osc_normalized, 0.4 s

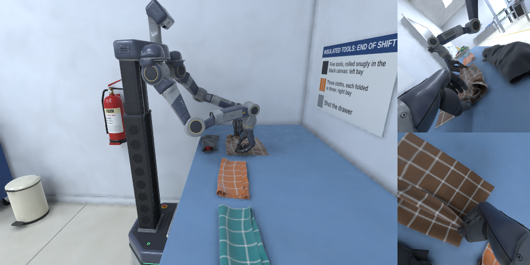R 469 -82 847, -66 10 -74, 75 0 -67, 0, tips 17 40 124, 22 52 126, 4 48 126, -13 47 122, -27 49 109. L 467 169 854, -2 -49 -87, 3 87 -49, 26, tips 15 -27 124, 21 -67 125, 4 -67 125, -13 -68 121, -28 -70 109. Base. Camera 389 -1168 1282, -12 95 -30, 99 11 -4

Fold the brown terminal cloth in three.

[0.000, 0.000, 0.000, 0.000, 0.000, 0.000, 1.00, 0.000, 0.000, 0.000, 0.000, 0.000, 0.000, 0.000, 0.000, 0.000, 0.000, 0.000, 0.000, 0.000, 0.000, 0.000, 0.028, 0.213, 0.000, 0.289, 0.008, 0.076, 0.35, -0.001, 0.011, 0.000, 0.000, -0.008, 0.000, 0.000, -0.010, 0.000, 0.000, -0.011, 0.001, 0.000, -0.011, 0.000, 0.000, 0.000, 0.000]
